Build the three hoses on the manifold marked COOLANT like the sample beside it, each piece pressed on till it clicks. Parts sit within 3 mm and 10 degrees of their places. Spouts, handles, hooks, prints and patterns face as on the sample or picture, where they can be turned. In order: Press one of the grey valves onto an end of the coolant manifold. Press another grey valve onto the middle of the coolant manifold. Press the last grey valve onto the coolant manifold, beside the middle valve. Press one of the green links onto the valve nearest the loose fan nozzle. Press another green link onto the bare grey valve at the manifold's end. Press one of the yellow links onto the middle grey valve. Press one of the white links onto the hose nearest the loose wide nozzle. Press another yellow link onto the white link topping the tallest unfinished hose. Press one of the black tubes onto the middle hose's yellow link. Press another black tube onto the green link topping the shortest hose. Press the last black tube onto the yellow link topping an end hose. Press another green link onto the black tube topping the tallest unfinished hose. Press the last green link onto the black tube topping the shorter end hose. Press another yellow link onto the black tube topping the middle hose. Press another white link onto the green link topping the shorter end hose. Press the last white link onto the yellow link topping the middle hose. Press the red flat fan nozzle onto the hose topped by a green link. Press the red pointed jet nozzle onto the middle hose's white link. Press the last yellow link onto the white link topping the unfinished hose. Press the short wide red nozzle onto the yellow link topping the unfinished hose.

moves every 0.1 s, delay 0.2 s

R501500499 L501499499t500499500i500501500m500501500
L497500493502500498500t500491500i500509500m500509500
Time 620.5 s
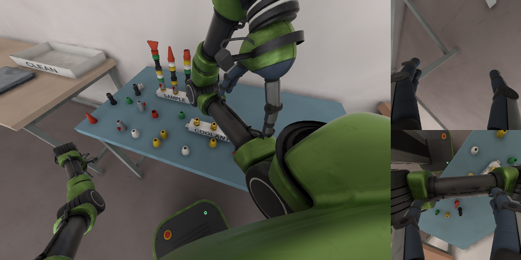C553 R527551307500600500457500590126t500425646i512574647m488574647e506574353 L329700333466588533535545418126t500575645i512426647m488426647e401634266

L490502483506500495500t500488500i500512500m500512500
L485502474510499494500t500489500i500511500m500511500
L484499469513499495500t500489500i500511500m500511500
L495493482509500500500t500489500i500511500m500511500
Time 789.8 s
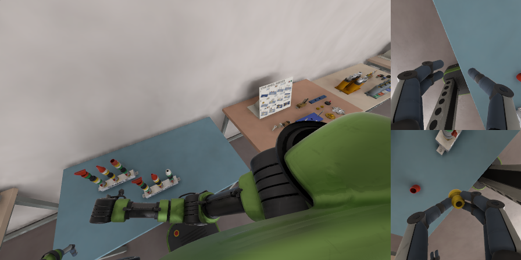C553 R412692271512599495592487462013t500486643i512516646m488516646e505650268 L355714221500599487502513599045t500532645i512469647m488469646e441659220

R553469522500510499500t500524488i500477490m500475488
R553474527500511498500
R551477532500512498500
R549479538500513499500
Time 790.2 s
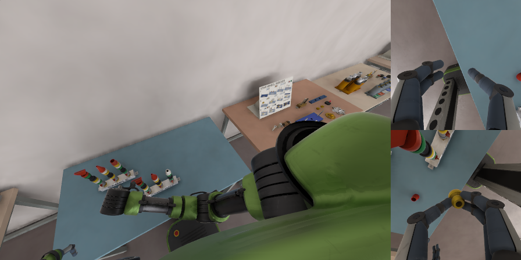C553 R429681279512599492586486451013t500486643i512516646m488516646e517655270 L354714221500599487502513599045t500532645i512469647m488469646e440659220

R545481542500513499500
R542482546500514499500
R538483550500515498500t500524488
R535485553500516499500i500478490
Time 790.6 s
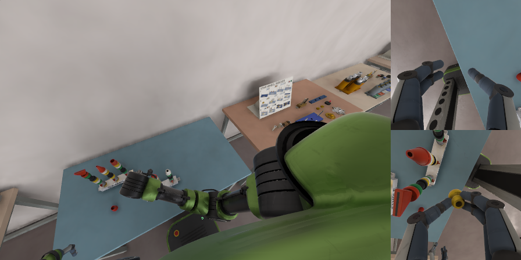C553 R443675292511599490578485440013t500486643i512516646m488516646e525657272 L354714221500599487502513599045t500532645i512469647m488469646e440659220

R531491556500517499500
R527498557500517499500
R521509550500516499500
R516518540500514499500
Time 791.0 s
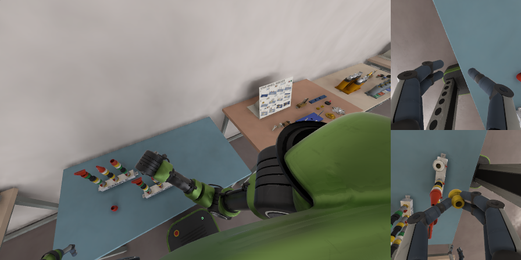C553 R453671311510599487565484425013t500486643i512516646m488516646e528657275 L354714221500599487502513599045t500532645i512469647m488469646e440659220

R510522525500511500500
R506520513501508500500
R503512505501505500500
hold
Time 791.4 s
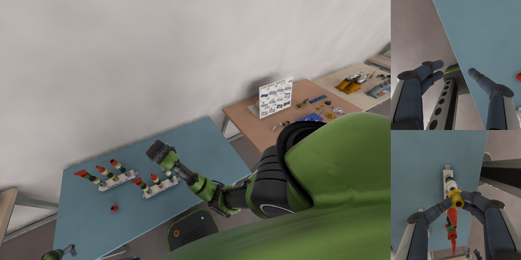C553 R457678322508599485553483417013t500486643i512516646m488516646e529657276 L354714221500599487502513599045t500532645i512469647m488469646e440659220

R501501500
Rt500523489
hold
R501500500t500528485i500474487m500471485 L501499500
R502504499500500501500t500533479i500469484m500467481
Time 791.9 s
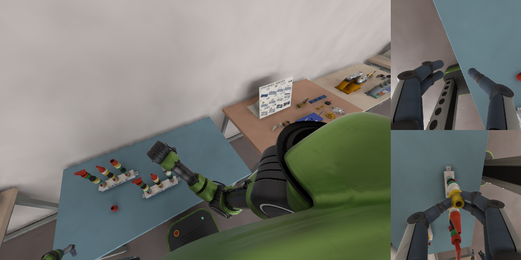C553 R457679322508599486551484416014t500486643i512516646m488516646e530657276 L354714221500599487502513599045t500532645i512469647m488469646e440659220

R503509499t500534478i500469483m500466480
R503513499i500469483
R502515499500500501500
R501516499
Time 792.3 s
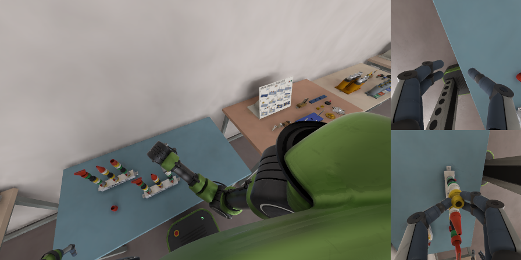C553 R458682322507599486551484416013t500486643i512516645m488516645e531658276 L354714221500599487502513599045t500532645i512469647m488469646e440659220

R501516500
R501516500
R501517500
R501518499t500535476i500469484m500468483
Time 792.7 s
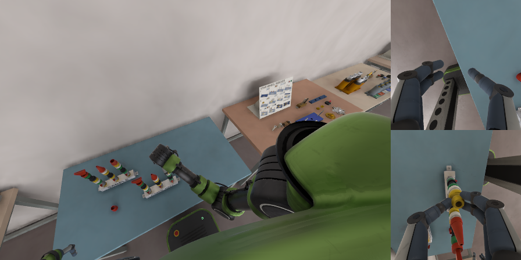C553 R457686322507599486551484416013t500486643i512516645m488516645e533658275 L354714221500599487502513599045t500532645i512469647m488469646e440659220

R502518499
R502514500
R502509500
R502503500
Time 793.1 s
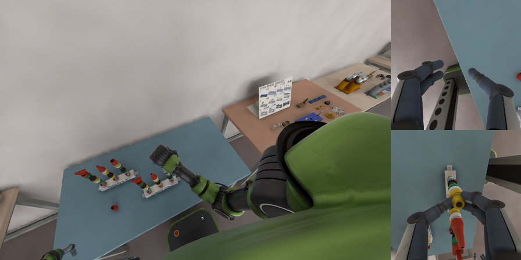C553 R456687324506599486551485416012t500487642i512517645m488517645e532658276 L354714222499599488502512599045t500532645i512469647m488469646e439659221

R502498500
R502497499
R502497499
hold
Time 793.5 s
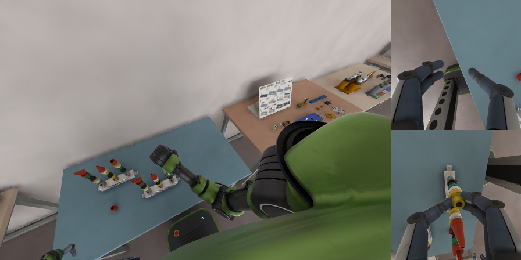C553 R457687322507599485551484416012t500487642i512516645m488517645e533658275 L354714221500599487502513599045t500532645i512469647m488469646e440659220

hold
R501499500t500519491i500483494m500482494 L504502510500503501500
R501498500t500501500i500499500m500499500 L508505523500507501500
R502490500500501500500t500499500i500501500m500501500 L512509538500512500500
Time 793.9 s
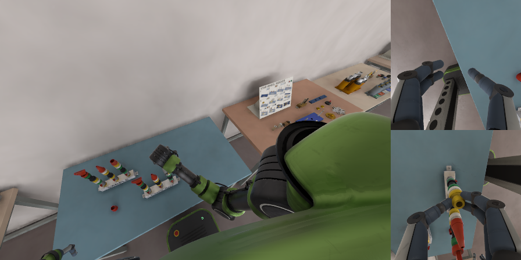C553 R457687322507599485551484416013t500487642i512516645m488517645e533658275 L354714221500599487502513599045t500532645i512469647m488469646e440659220

R506481502500502500500t500498500i500502500m500502500 L515512549500516500500
R518476509500507500500t500498499i500503499m500503499 L516514557500518500500
R533479517501511500500t500491501i500508500m500508500 L517515561500519500500
R546488523501515500500t500487502i500511501m500511501 L518515563500520500500
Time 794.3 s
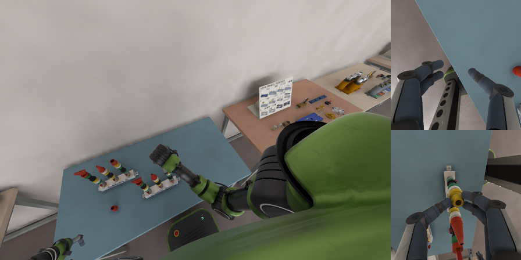C553 R458683323507599486550484415017t500484643i512518646m488519646e532658275 L358718235497599487517513598045t500532645i512469647m488469646e443659220

R553495526501516500500t500488502 L518515563500520500500
R556500528501517500500t500492502i500506501 L519515563501520500500
R556502528501516499500t500495501m500503500 L518516562501519500500
R551502526502515499500i500502500 L516517556501518500500
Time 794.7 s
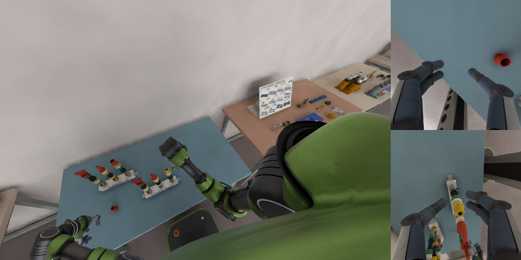C553 R473679331504599485534485407040t500472645i512528646m488529647e538659273 L363723257494599487540514591045t500532645i512469647m488469646e441659222

R544502522502513499500 L513517548501516500500
R533501516501510499500 L509516534501512500500
R524501511501507499500 L506515521501508500500
R514500506 L503510509
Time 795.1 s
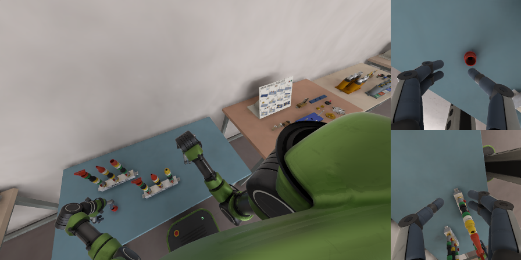C553 R490679340501599486517486402045t500468645i512531647m488531647e542659270 L368729276492599488558514580045t500532645i512469647m488469646e436658225

L502504503501502500500
hold
hold
hold
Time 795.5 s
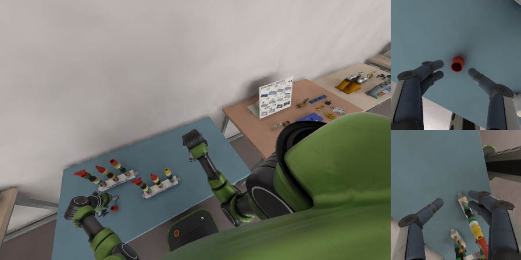C553 R495680342502599487512487402045t500468645i512531647m488531647e543659270 L369733280491599490562514577045t500532645i512469647m488469646e435658226

L500509500t500496500i500504500m500504500
L501518500t500488500i500512500m500512500
L501522500i500512500
L501519500500501500500i500508500m500507500
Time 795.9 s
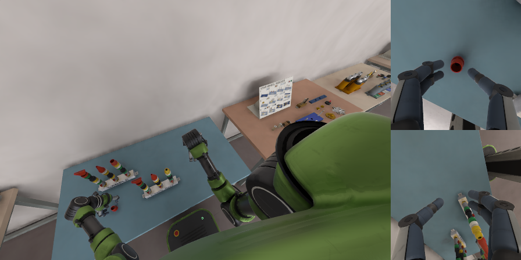C553 R495680342502599487513487402045t500468645i512531647m488531647e543659270 L369735280491599490562513577038t500528645i512473647m488473646e434658227

L501512500t500489497i500509498m500508498
Lt500498500i500503500m500503500
Lt500491497i500508498m500508498
L501499499t500479490i500517493m500518493
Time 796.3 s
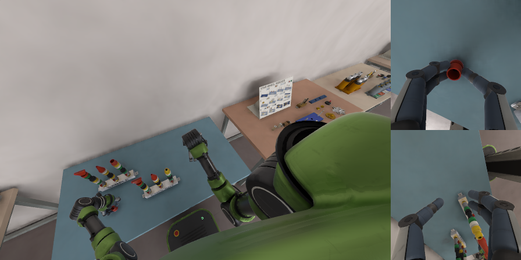C553 R495680342502599487513487402045t500468645i512531647m488531647e543659270 L369740280491599490563513577020t500518645i512482646m488481646e433658228

L501490499500501500500t500469482i500526488m500526488
L501477499500503500500t500472485i500523490m500524490
L502461501500506500500t500474486i500523490
L505453501500508500500m500524490
L505464501
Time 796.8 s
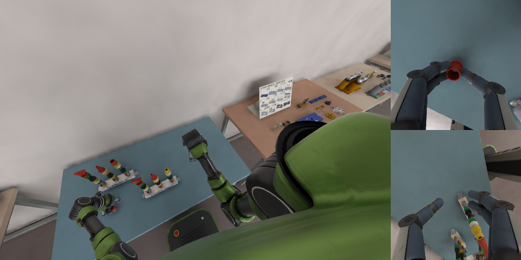C553 R495680342502599487513487402045t500468645i512531647m488531647e543659270 L370736280491599490565513575016t500516643i512483646m488482646e434658227

L503481500
L501494500
hold
hold
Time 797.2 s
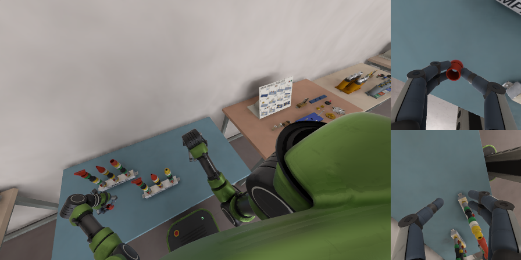C553 R495680342502599487513487402045t500468645i512531647m488531647e543659270 L371725281490599491569513571016t500516643i512483646m488482646e435658226

hold
hold
L502488500500501500500
L504476502500502500500
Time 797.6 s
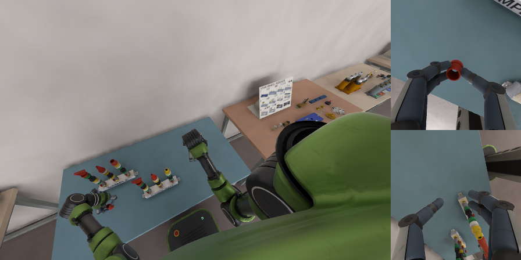C553 R495680342502599487513487402045t500468645i512531647m488531647e543659270 L371725281491599490569513571016t500516643i512483646m488482646e435658226

L508463506500503500500
L514455511
L521452519500502500500
L528453526500502500500
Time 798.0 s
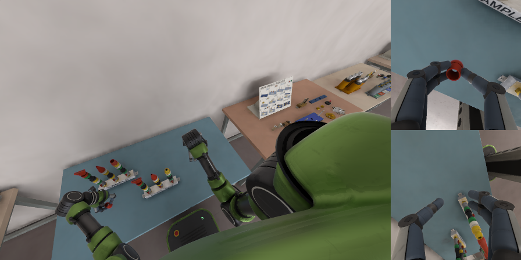C553 R495680342502599487513487402045t500468645i512531647m488531647e543659270 L374712284490599491571514569016t500516643i512483646m488482646e436658226

L533458533500502500500
L536463537
L538468539500501500500
L539471541
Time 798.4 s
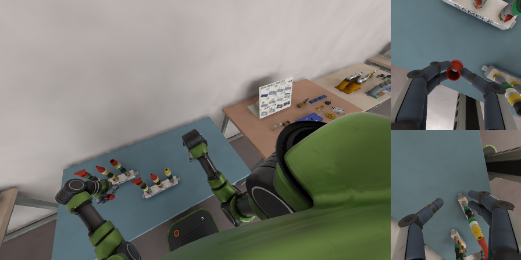C553 R495680342502599487513487402045t500468645i512531647m488531647e543659270 L383699294490599491572514568016t500516643i512483646m488482646e437658228

L540473541
L541474541500500499500
L543474539t500475487i500524489m500524489
L545474537500499499500
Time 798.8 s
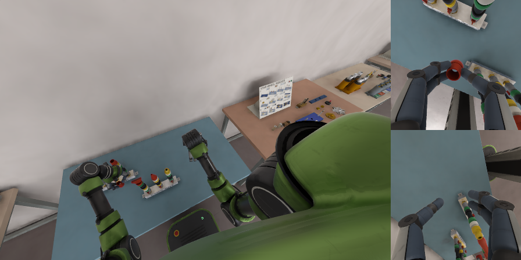C553 R495680342502599487513487402045t500468645i512531647m488531647e543659270 L399688310489599490573515567016t500516643i512483646m488482646e436658233

L547474534500498500500
L549475531500498500500
L553476526500497500500
L556478520501497500500
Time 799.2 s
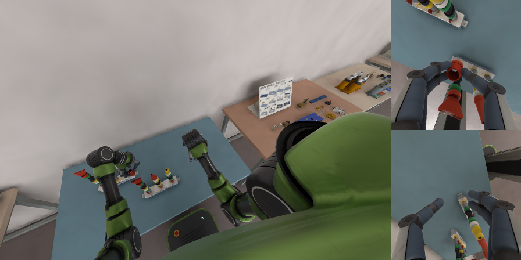C553 R495680342502599487513487402045t500468645i512531647m488531647e543659269 L415679322489599489571515568016t500516643i512483646m488482646e436656241

L559480513501496500500
L560483506500496499500
L561487498500496499500
L561492492500496499500
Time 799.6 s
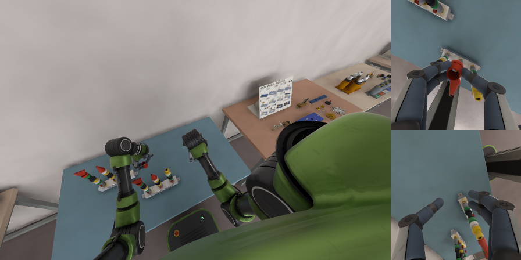C553 R495680342502599487513487402045t500468645i512531647m488531647e543659269 L436673327490599489568515572016t500516643i512483646m488482646e440655244

L555498487500495500500
L546502485500496500500
L534505487500496500500
L523508490
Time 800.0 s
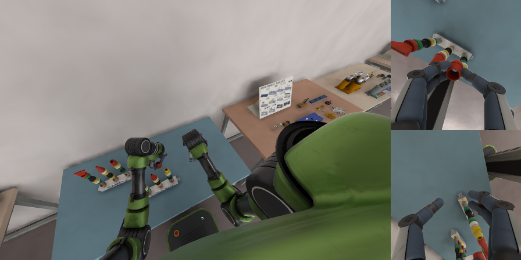C553 R494680342502599487513487402045t500468645i512531647m488531647e542659269 L454672323490599488564515575016t500516643i512483646m488482646e445656241

L512506494
hold
hold
hold
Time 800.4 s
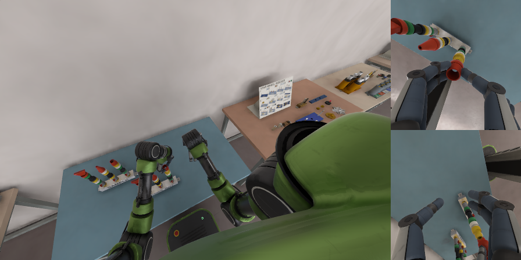C553 R494680342502599487513487402045t500468645i512531647m488531647e542659270 L458674321490599488563516576016t500516643i512483646m488482646e446657239

hold
hold
L500500498
L499500498
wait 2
Lt500475488m500525488
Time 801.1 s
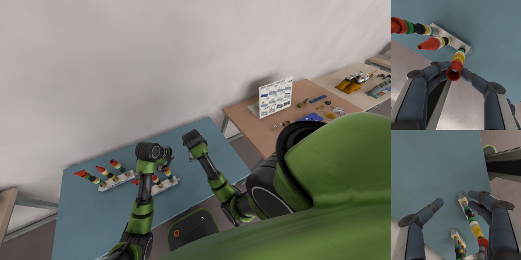C553 R495680342502599487513487402045t500468645i512531647m488531647e542659269 L458674321490599488563515576016t500516643i512483646m488482646e446657238

hold
hold
L500504500501500499500t500467481i500531484m500531484
L500508501t500465478i500532482m500533482
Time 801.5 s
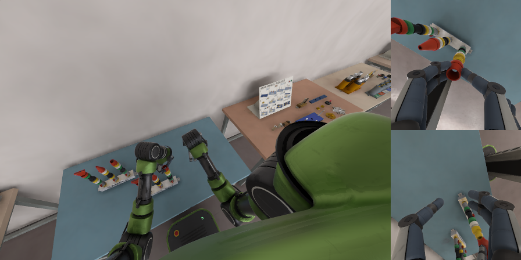C553 R495680342502599487513487402045t500468645i512531647m488531647e542659269 L458674321490599488563515576016t500516644i512483646m488482645e446657238

L500512501i500533482
L500514500t500465478
L501515499
L501516499
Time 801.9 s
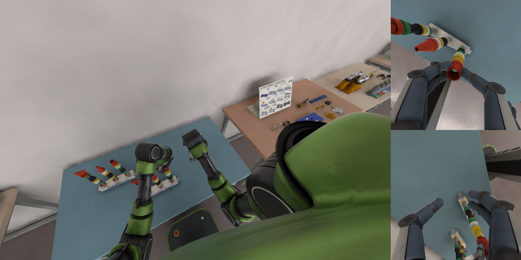C553 R495680342502599487513487402045t500468645i512531647m488531647e542659270 L458677322491599489563514576016t500516643i512484646m488483645e446657237

L502517499
L501520498
L501520498t500464476i500532483m500532484
hold
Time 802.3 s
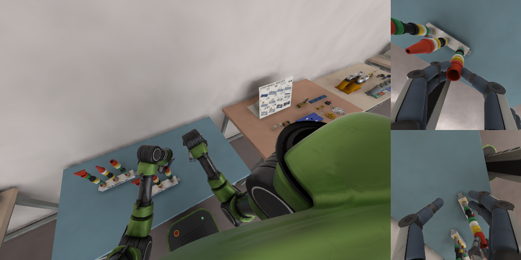C553 R494680343502599487513487402045t500468645i512531647m488531647e542659270 L458681322491599489563514576016t500516643i512483646m488482645e445658236

L500513498
L499508498
L499502498
L499498498
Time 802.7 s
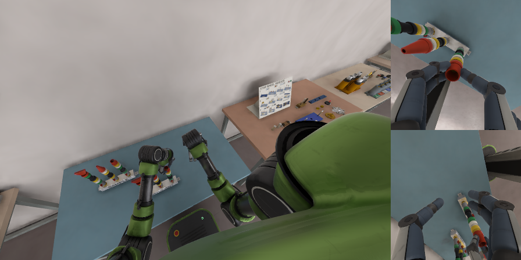C553 R494680343502599487513487402045t500468645i512531647m488531647e542659271 L458682323491599489563514576016t500514642i512482645m488481645e445658237

L499497498
hold
hold
L501498498
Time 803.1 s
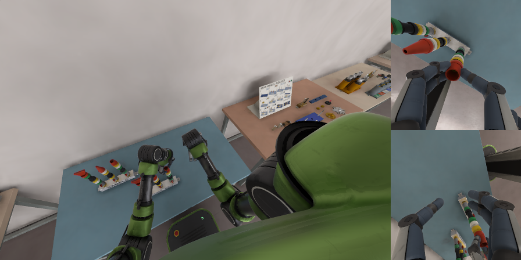C553 R494680342502599487513487402045t500468645i512531647m488531647e542659269 L458681322491599488563515576016t500515642i512483645m488481645e446658235

hold
Lt500472484i500525489m500525489
L500499499t500490496i500509497m500509497
L500498499t500501500i500499500m500499500
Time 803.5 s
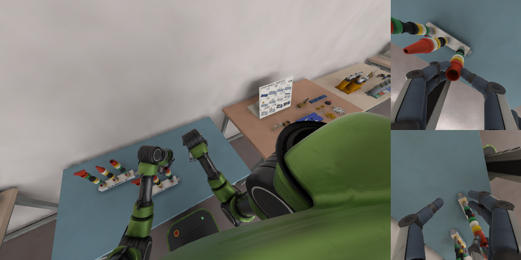C553 R495680342502599487513487402045t500468645i512531647m488531647e542659269 L459681322491599489563514576017t500516643i512482645m488481645e446658235

L500490499t500502500i500498500m500498500
L499480498t500502500i500497500m500497500
L494467496502499499500t500503500i500496500m500496500
L488459492503499499500t500514501i500487500m500488500
L480454489505498499500t500523502i500479501m500480501
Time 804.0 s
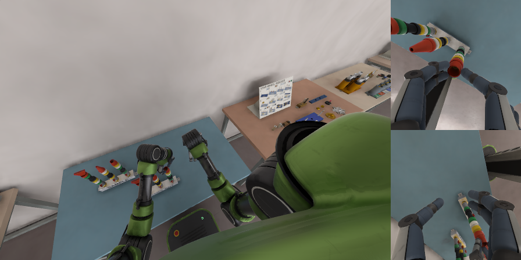C553 R494680342502599487513487402045t500468645i512531647m488531647e542659269 L457674321492599490563513577025t500520643i512478646m488477646e446657237

L475453486505499499500t500526502i500476501m500477501
L475457486504499499500t500519501
L477463487504499499500
L482472490
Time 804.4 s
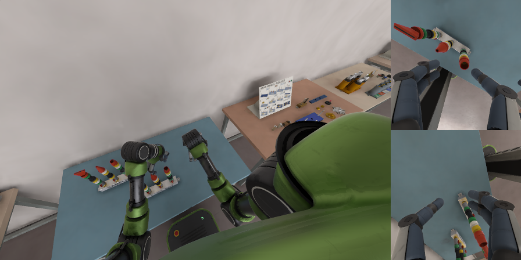C553 R495680342502599487513487402045t500468645i512531647m488531647e542659270 L450660318493600495562508578071t500544645i512456647m488456647e444657239

L488481492502499500500t500502500
L494489495
hold
hold
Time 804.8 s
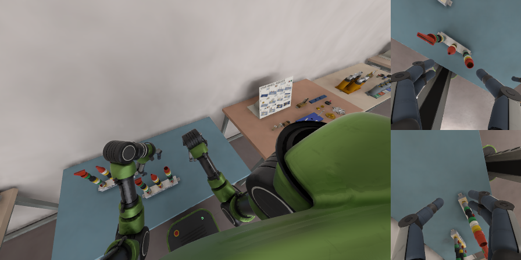C553 R495680342502599487513487402045t500468645i512531647m488531647e543659269 L445652315494600498561505579079t500549645i512453647m488453647e443656241

hold
L500500499
hold
hold
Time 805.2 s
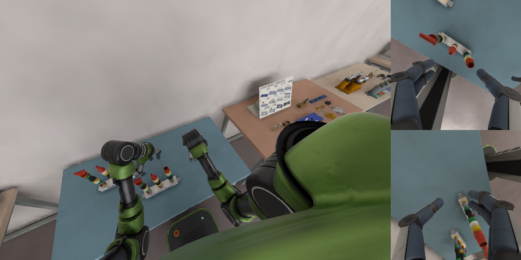C553 R495680342502599487513487402045t500468645i512531647m488531647e542659270 L445652315494600498561505579079t500549645i512453647m488453647e443656242

hold
hold
hold
hold
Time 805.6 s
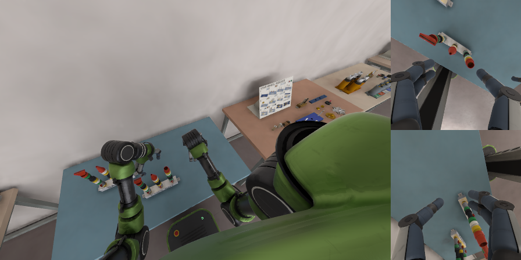C553 R495680342502599487513487402045t500468645i512531647m488531647e542659270 L445652315494600498561505579079t500549645i512453647m488453647e443656242

done
